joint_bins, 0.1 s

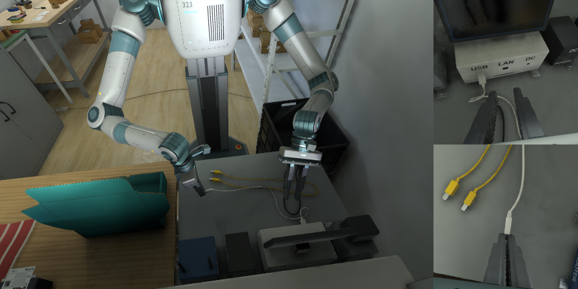R joints 45 27 -59 96 55 -85 -41, 597 -94 65, 8 22 -97, 99 9 10, 3. L joints 30 37 -39 104 34 -66 36, 687 217 111, 58 -23 -78, -16 -97 17, 28. Torso joints 804. Base. Camera 1012 -55 788, -67 5 -74, 13 99 -5

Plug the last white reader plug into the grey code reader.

128 129 128 132 127 134 121 1 128 131 129 127 147 134 117 67 128 128 128 128
